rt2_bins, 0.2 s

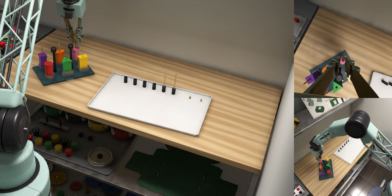R 921 299 998, 19 5 -98, 26 -96 0, 22. Base. Camera -692 -732 1987, 76 29 -57, 40 -91 7

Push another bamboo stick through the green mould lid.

0 121 114 154 128 128 128 223 128 128 128
